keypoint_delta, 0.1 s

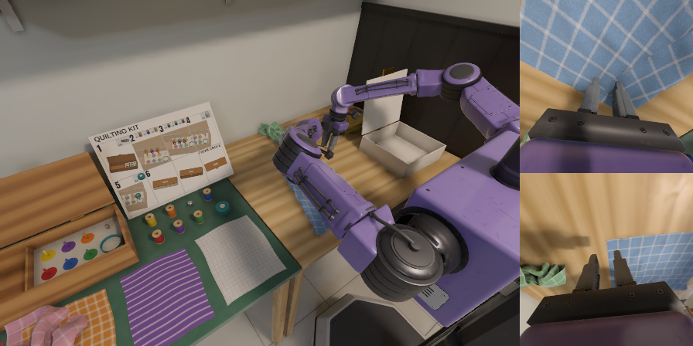R 267 633 863, -15 98 -9, 54 0 -84, 28. L 160 704 766, -1 100 -1, -62 -1 -78, 26. Base. Camera 717, -1 67 74, 100 2 0

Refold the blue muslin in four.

R500500500 L500501501504500505496500496 B500500500
